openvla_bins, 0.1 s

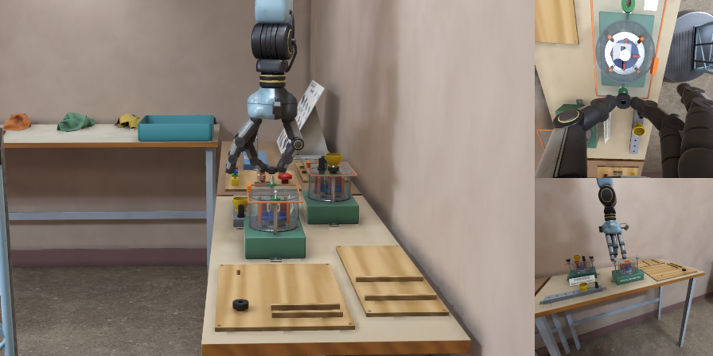R 10 -34 1738, -1 98 19, -100 0 -5, 21, tips 0 -24 175, 30 95 176, 0 20 177, -30 95 176. Camera 484, 0 -98 -20

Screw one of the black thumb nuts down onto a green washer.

128 130 129 128 128 127 11 128 128 128 128 128 128 128 128 128 128 128 128
